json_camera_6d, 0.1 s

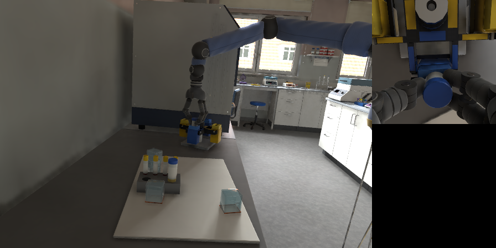R 44 -19 1383, -5 97 23, 86 16 -48, 18, tips 0 -20 176, 15 20 178, -15 20 177. Base. Camera 463, 7 -97 -24
{"arm": {"position": [0.044, -0.019, 1.383], "rotation": [0.506, -0.177, 0.844, 0.861, 0.157, -0.484], "gripper": 0.018, "thumb": [0.000, -0.020, 0.176], "index": [0.015, 0.020, 0.178], "middle": [-0.015, 0.020, 0.177]}, "base": [0.000, 0.000, 0.000]}

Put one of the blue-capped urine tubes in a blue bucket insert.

{"arm": {"position": [0.043, -0.012, 1.386], "rotation": [0.506, -0.173, 0.845, 0.861, 0.161, -0.482], "gripper": 0.003, "thumb": [0.000, -0.011, 0.173], "index": [0.015, 0.011, 0.175], "middle": [-0.015, 0.015, 0.176]}, "base": [0.000, 0.000, 0.000]}
